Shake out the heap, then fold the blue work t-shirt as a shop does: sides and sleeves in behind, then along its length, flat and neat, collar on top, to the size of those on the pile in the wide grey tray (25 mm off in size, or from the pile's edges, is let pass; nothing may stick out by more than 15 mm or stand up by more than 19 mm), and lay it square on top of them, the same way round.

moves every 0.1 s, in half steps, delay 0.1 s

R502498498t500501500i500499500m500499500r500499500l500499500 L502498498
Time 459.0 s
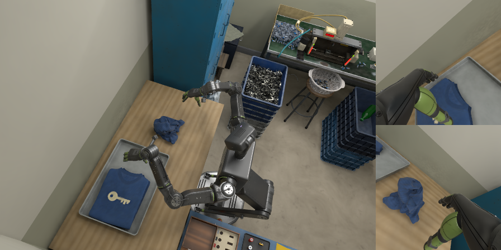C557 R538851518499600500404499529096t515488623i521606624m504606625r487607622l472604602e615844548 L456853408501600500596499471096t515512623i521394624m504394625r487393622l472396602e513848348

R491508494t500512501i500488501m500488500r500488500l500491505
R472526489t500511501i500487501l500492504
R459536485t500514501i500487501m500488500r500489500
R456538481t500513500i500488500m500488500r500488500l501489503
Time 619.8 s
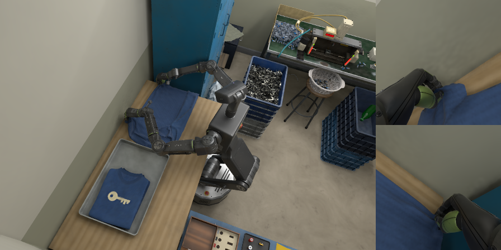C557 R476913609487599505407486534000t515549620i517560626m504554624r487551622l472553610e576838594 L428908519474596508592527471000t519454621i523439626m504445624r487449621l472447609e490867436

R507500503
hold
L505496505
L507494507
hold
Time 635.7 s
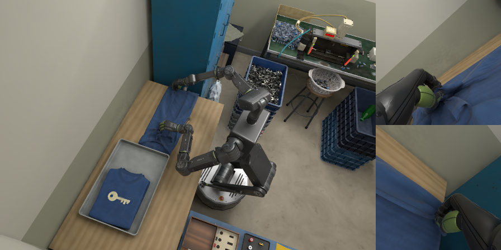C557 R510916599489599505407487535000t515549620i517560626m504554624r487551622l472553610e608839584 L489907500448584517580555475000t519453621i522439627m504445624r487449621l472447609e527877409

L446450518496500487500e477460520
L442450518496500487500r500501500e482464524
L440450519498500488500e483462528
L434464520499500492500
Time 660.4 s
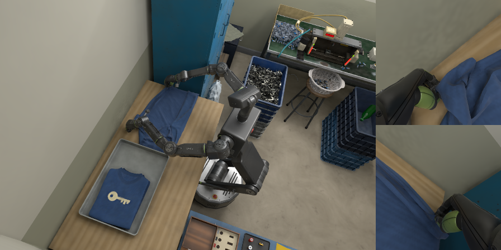C557 R494909600488599505407487535000t515549620i517560626m504554624r487551622l472553610e594835587 L435920499501600500594499465000t516452620i521440624m504442623r488443622l472441609e508866433

Lt503481490r500501500l500501500
hold
Lr500501500l500501500
Li499517494m500506498
Lt503481490
hold
Lt503480490m500506498r500501500l500501500
L504504499t503480489
Li498517493
L504504499t503480489i498518493m500506497
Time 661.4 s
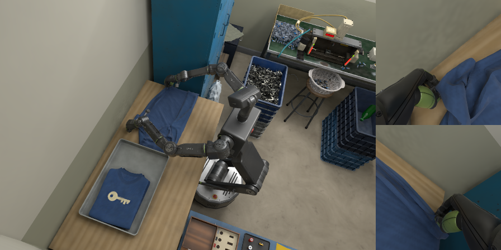C557 R494909600489599505407487535000t515549620i517560626m504554624r487551622l472553610e594835587 L435920500501600500594499465000t516452620i522440625m504443624r488445622l472443609e508866433

L500496498500500500500
L495490497501502504500
L491480496502504510500
L491474494504504511500t503479489r500501500
L490472492504504511500
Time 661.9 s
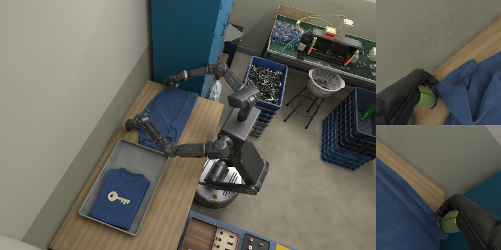C557 R494909600489599505407488535000t515549620i517560626m504554624r487551622l472553610e594835587 L433917499496600501593504463000t516452620i522440625m504443624r488445622l472443609e507866430

L493480495503504508500l500501500
Lm501507498
Li498519493
Lm501507497
hold
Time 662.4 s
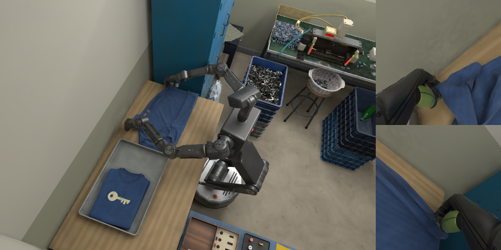C557 R494909600489599505407487535000t515549620i517560626m504554624r487551622l472553610e594835587 L431914499493600503592508461000t516452621i520439626m504443624r488446622l472444609e507865429

Lt503478488i499520492m501507497r500501500l500501500
hold
L500492500501500504500
L494480503504502509500m500507497
L491470504507504515500
L489468504509504517500
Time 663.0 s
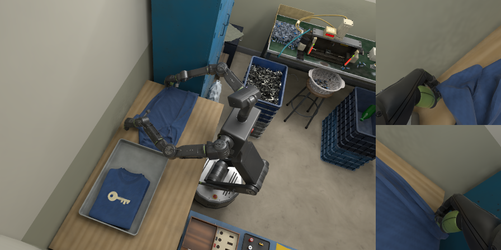C557 R494909600489599505407487535000t515549620i517560626m504554624r487551622l472553610e594835587 L430911499486599505591515460000t516452621i520439626m504443624r488447622l472445609e507865427

L489468504509504517500
L487468504509504517500
L487466506509506519500
L489468506509506519500
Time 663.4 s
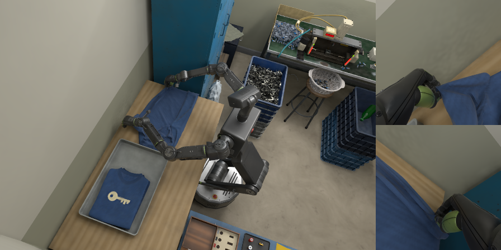C557 R494909600489599505407487535000t515549620i517560626m504554624r487551622l472553610e594835587 L426904501474596513586529458000t515452621i520439626m504443624r488447622l472445609e507865424

L489468504509504517500
L487468504509504517500
L491474506507504515500
L496486503503502508500
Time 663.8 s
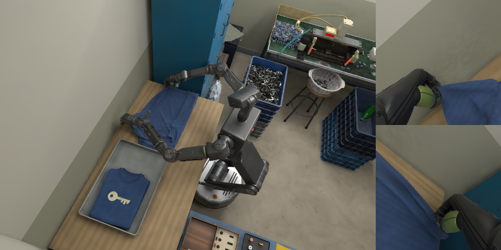C557 R494909600489599505407487535000t515549620i517560626m504554624r487551622l472553610e594835587 L423898503463591519581541458000t516452621i520439626m504443624r488447622l472445609e507866422

hold
hold
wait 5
R504502501 L512488500500500498500
R505506503 L523478502497500494500
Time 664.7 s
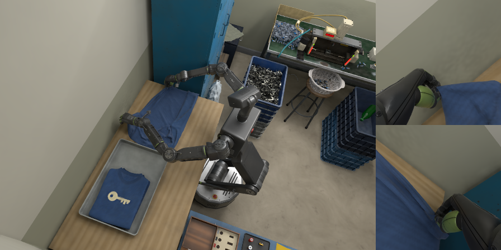C557 R494909600489599505407487535000t515549620i517560626m504554624r487551622l472553610e594836587 L423898503463591519580542458000t516452621i520439626m504443624r488447622l472445609e507866422

R505510505 L527472501497500494500
R505508505 L527476501497500494500
L516484501
R504500499
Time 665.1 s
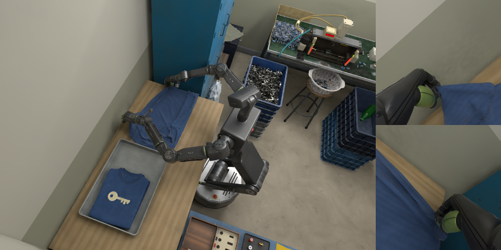C557 R494911602488599505407487535000t515549620i517560626m504554624r487551622l472553610e594837587 L428893503467593518582538457000t516452621i520439626m504443624r488447622l472445609e507864421

hold
hold
hold
B492498500
B479496500
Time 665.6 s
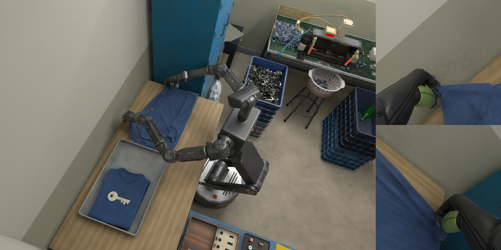C557 R494911602489599505407488535000t515549620i517560626m504554624r487551622l472553610e595837587 L428893503467593518582537457000t516452621i520439626m504443624r488447622l472445609e508864420

B468494500
B468493500
B479495500
hold
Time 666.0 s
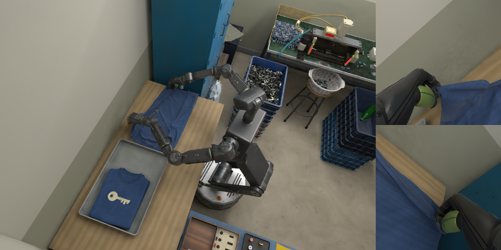C557 R508910597488599505407487535000t515549620i517560626m504554624r487551622l472553610e607837583 L441892499466592518582538457000t516452621i520439626m504443624r488447622l472445609e520864416

hold
hold
hold
L511488494
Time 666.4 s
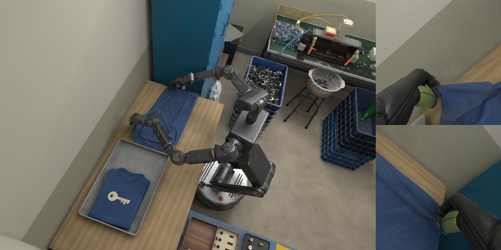C557 R506912598489599505407488535000t515549620i517560626m504554624r487551622l472553610e606837583 L439895500468593517582537457000t516452621i520439626m504443624r488447622l472445609e519864417

hold
hold
hold
hold
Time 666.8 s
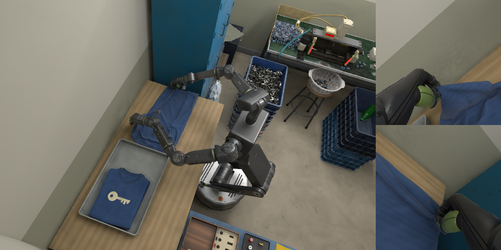C557 R507911598488599505407487535000t515549620i517560626m504554624r487551622l472553610e606837583 L441893499467593518582538457000t516452621i520439626m504443624r488447622l472445609e519864417

hold
L518492497497500494500
L532486496494500487500
L538484499491500483500
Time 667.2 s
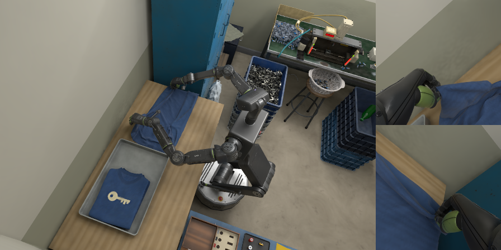C557 R507911598489599505407488535000t515549620i517560626m504554624r487551622l472553610e606837583 L441893499469593517583536457000t516452621i520439626m504443624r488447622l472445609e519864416

L536486500491500483500
L535486500491500483500
L535488500491500483500
L536496498494500487500
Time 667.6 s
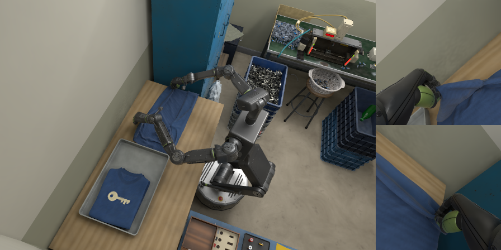C557 R507911598489599505407487535000t515549620i517560626m504554624r487551622l472553610e606837583 L450890499482598510587521455000t515452621i520439626m504443624r488447622l472445609e518860417

L533506492494500491500
L531512490494500491500
L531512490494500491500
L531512492497500492500
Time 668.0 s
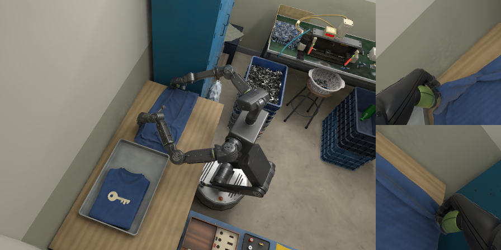C557 R507911598489599505407487535000t515549620i517560626m504554624r487551622l472553610e606837583 L457892498488599506588513454000t515452621i520439626m504443624r488447622l472445609e518860416

L531510492497500492500
L531510490494500491500
L529510493494502491500
L519506494
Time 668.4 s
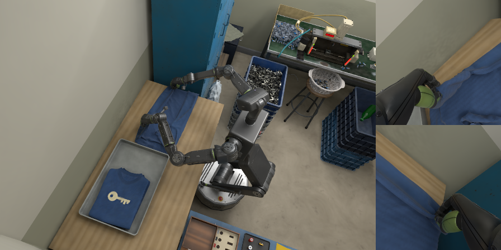C557 R507911598489599505407487535000t515549620i517560626m504554624r487551622l472553610e606837583 L464895496495600502588505454000t515452621i520439626m504443624r488447622l472445609e519861414

L508500499500500498500
hold
hold
hold
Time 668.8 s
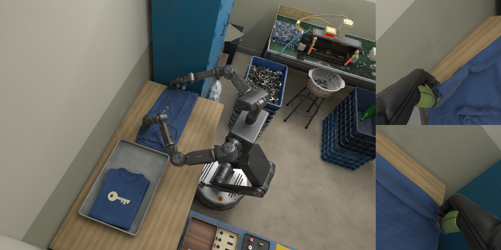C557 R507911598489599505407487535000t515549620i517560626m504554624r487551622l472553610e606837583 L466895496497600501588503453000t515452621i520439626m504443625r488447622l472445609e519862414

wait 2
L504498497
R504498499 L513500494
R506498499 L522504488500500498500
R506498499 L526504487e501498484
R506498499 L528506487500500498500
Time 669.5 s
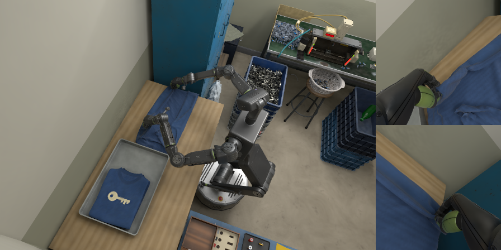C557 R507911598489599505407488535000t515549620i517560626m504554624r487551622l472553610e607837583 L468896494498600501588502453000t515452621i520439626m504443625r488447622l472445609e519862411

R506500499 L526506487499500496500
L526506487497500496500
R504500499 L525508490
R506500499 L525512490498500498500
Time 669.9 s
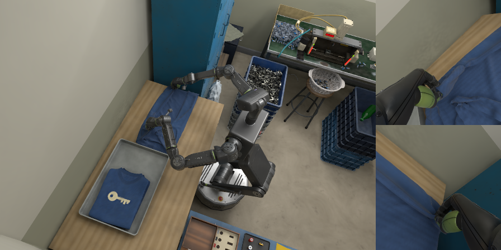C557 R508912598489599505407487535000t515549620i517560626m504554624r487551622l472553610e607837583 L474898492500600500588500453000t515452621i520439626m504443625r488447622l472445609e520863408

R506500499 L524514488497500496500
R504498499 L525512490499500496500
R504498499 L525514490499500496500
R506500499 L523512490
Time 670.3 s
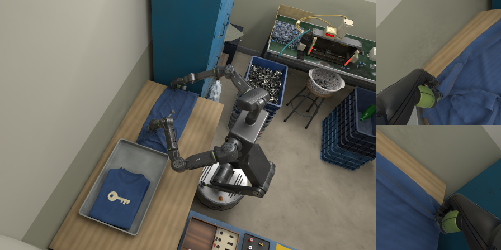C557 R508912598489599505407487535000t515549620i517560626m504554624r487551622l472553610e607837584 L479901490502600499588498453000t515452621i520439626m504443625r488447622l472445609e521864406

L515506493
hold
L502498500
hold
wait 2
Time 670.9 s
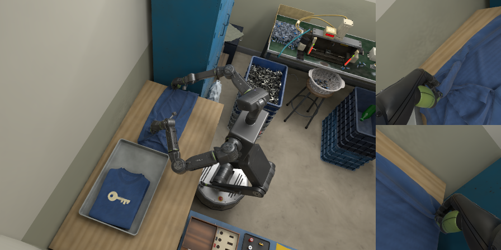C557 R509912598489599505407487535000t515549620i517560626m504554624r487551622l472553610e608837584 L481903489503600499588497454000t516452621i520439626m504443625r488447622l472445609e521865404

R504496499 L509504492498500498500
R504498501 L514510487497500496500
R507498503 L515514483
R506500501 L515514483499500496500
R506498499 L515514483497500496500
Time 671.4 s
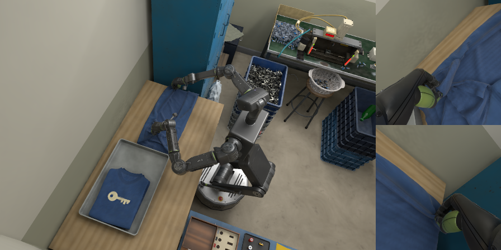C557 R509912599489599505407488535000t515549620i517560626m504554624r487551622l472553610e608837584 L484906486504600498588495453000t516452621i520439626m504443625r488447622l472445609e522866401

R506500499 L514512485497500496500
R504498501 L508506490
hold
L502498500
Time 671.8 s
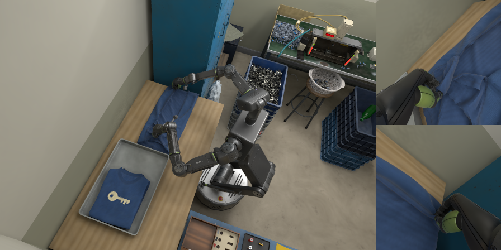C557 R510913599489599505407487535000t515549620i517560626m504554624r487551622l472553610e609837584 L486908484507600496588493454000t516452621i520439626m504443625r488447622l472445609e523866399

hold
hold
R504502499 L505504493
R506504499 L510510488500500498500
R508506499 L512512488
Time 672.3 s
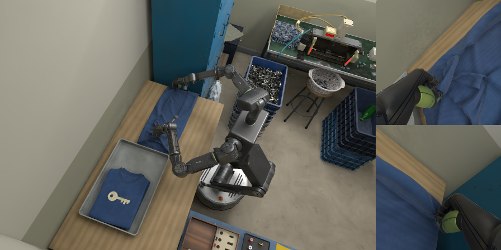C557 R510913599489599505407488535000t515549620i517560626m504554624r487551622l472553610e609837584 L487909483507600496588492454000t516452621i520439626m504443625r488447622l472445609e524867398

R508506499 L510512488500500498500
R506506501 L510512488498500498500
R506506501 L510512488498500498500
L507506493500500498500
